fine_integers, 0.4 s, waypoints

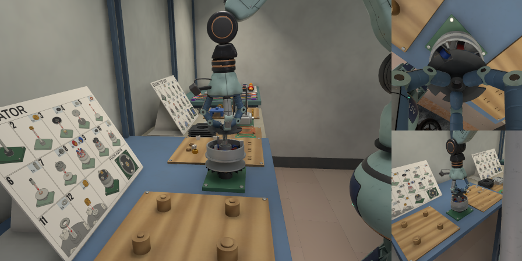R 386 136 142, 0 -1 -100, 54 -84 1, 20, tips 0 -18 132, 16 9 132, -15 8 131. Base. Camera 97 789 342, 48 -83 -27, -87 -49 -4
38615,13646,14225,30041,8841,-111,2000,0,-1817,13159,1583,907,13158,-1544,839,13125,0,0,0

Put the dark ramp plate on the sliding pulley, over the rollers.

38610,13730,11710,29974,8397,-431,535,0,-1313,12905,816,492,12713,-881,461,12771,1,-1,0
